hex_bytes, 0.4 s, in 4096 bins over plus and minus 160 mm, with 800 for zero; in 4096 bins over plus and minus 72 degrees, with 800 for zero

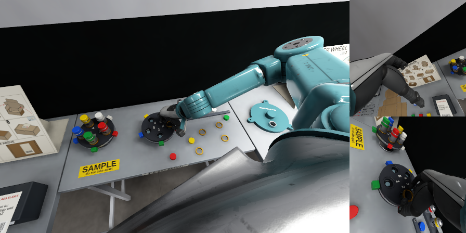R -24 502 320, 0 100 0, -79 0 61, 18, tips 17 24 107, 17 68 108, 6 44 63. L -509 60 90, 0 100 0, 52 0 -85, 96, tips 15 12 123, 21 -106 124, 4 -106 125. Base. Head -31 54. Camera 588, 0 81 59, 100 0 0

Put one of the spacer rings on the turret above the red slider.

81180D830800800800F93800800800800800800800800800800800800800800800000800800800800800800800800800800800800800800
